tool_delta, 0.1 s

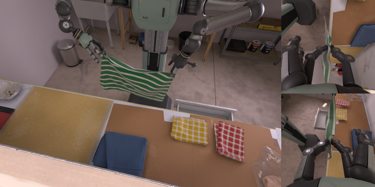R -225 683 845, 76 63 -13, -5 -14 -99, 0, tips 0 -5 144, 23 78 145, 0 7 148, -23 87 141. L 194 776 752, -33 94 1, -24 -7 -97, 0, tips 0 10 146, 23 -78 145, 0 -7 148, -23 -78 145. Base. Camera 1979, 0 79 61, 100 -1 0

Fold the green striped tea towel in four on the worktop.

R483497506497501502501t500523486i500500500m500461473r500501499 L498500490500504499501t500473484i500500500m500539473r500500500 B500500500
